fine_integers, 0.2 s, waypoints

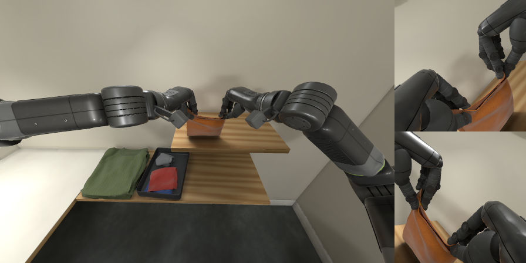R 470 -88 502, 49 30 -81, 69 43 58, 0, tips 15 39 125, 25 46 124, 4 52 126, -12 47 122, -28 49 109. L 470 18 502, 49 -30 -82, -69 43 -58, 0, tips 17 -38 126, 23 -52 126, 4 -50 126, -13 -47 121, -28 -49 109. Base. Head 0 35. Camera 80 0 707, 81 0 -58, 0 -100 0
46987,-8819,50155,13329,23922,7649,0,1480,3863,12479,2548,4609,12425,392,5235,12632,-1229,4701,12200,-2808,4865,10922,46984,1758,50180,-13335,23921,-7586,0,1660,-3803,12551,2343,-5172,12612,362,-4954,12592,-1289,-4716,12146,-2761,-4928,10870,0,0,0,11,6180

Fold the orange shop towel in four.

46476,-8863,53065,13304,24120,7504,0,1758,6319,11458,2000,3650,11983,453,4387,12242,-1228,4729,12197,-2794,4939,10921,46515,1745,53089,-13276,24064,-7473,0,1726,-6402,11489,1918,-3570,11906,406,-4244,12228,-1286,-4790,12138,-2752,-4925,10871,3,-15,-1,11,6178
